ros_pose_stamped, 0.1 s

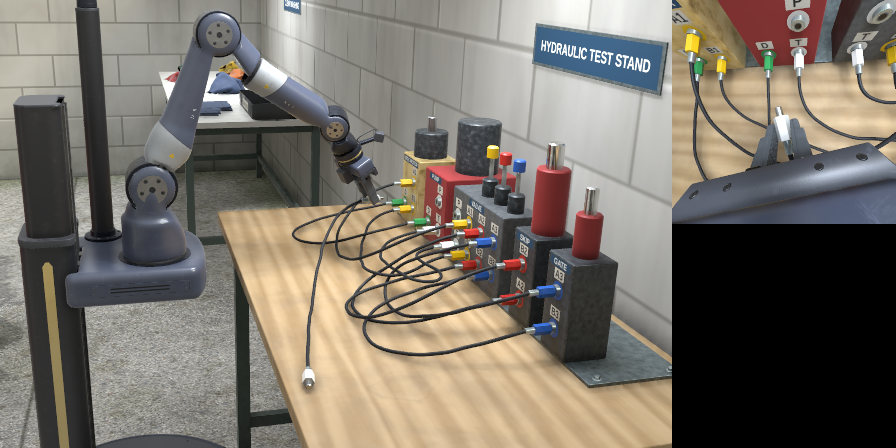R 589 39 150, 48 14 -87, 29 -96 0, 20. Base. Camera 45 -1804 694, 23 92 -30, 97 -23 2
pose: {position: {x: 0.5894, y: 0.0393, z: 0.1501}, orientation: {x: -0.956, y: -0.140, z: -0.255, w: 0.038}}
gripper: {position: 0.0202}
base: {forward: 0.0000, left: 0.0000, turn_left: 0.000}

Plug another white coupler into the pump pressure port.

pose: {position: {x: 0.6274, y: 0.0381, z: 0.1457}, orientation: {x: -0.963, y: -0.065, z: -0.261, w: 0.016}}
gripper: {position: 0.0002}
base: {forward: -0.0001, left: 0.0000, turn_left: 0.000}
